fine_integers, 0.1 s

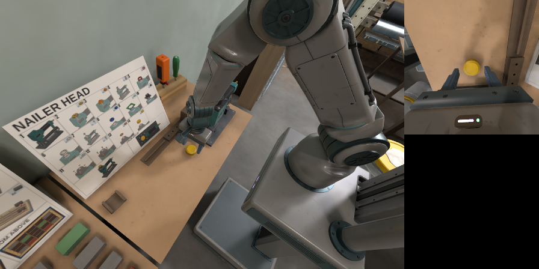R 433 99 40, 0 0 -100, 100 7 0, 60. Base. Camera 253 453 650, 24 -56 -79, -81 -57 16
43301,9907,4001,-21365,-22951,1,5965,0,0,0

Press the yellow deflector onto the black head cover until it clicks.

43321,9875,2776,-21361,-22946,-9,5965,1,9,-3
